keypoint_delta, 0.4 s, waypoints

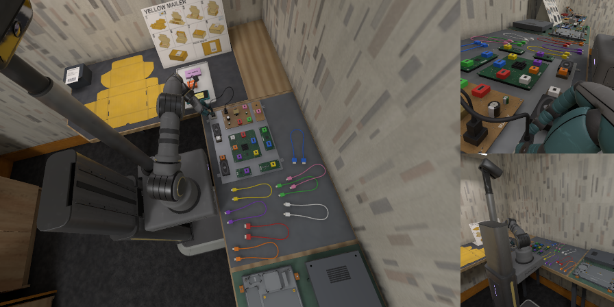R -199 852 598, 62 78 8, 20 -6 -98, 5, tips 13 26 104, 14 48 105, 6 37 55. Base. Camera 903, -11 91 39, 99 12 0

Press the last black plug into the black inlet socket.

R500504500501499495499500505t500505499i501495499m500500500 B500500500
